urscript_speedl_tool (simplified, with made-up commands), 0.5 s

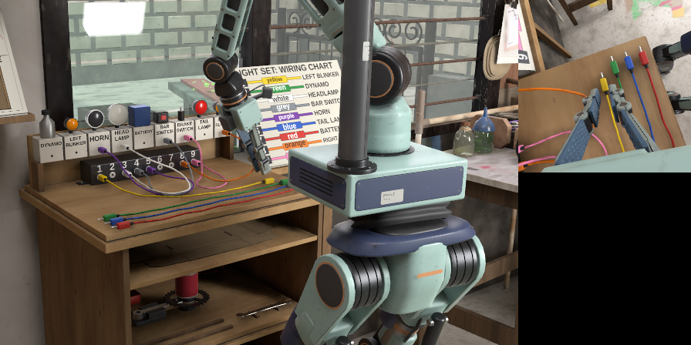R 9 461 1787, 34 91 24, 56 1 -83, 19. Camera 530, 0 26 97, 100 -1 0

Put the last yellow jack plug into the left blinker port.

speedl(in_tool([0.001, 0.000, 0.057, -0.02, 0.00, -0.01]), a=5)
rq_move(255)
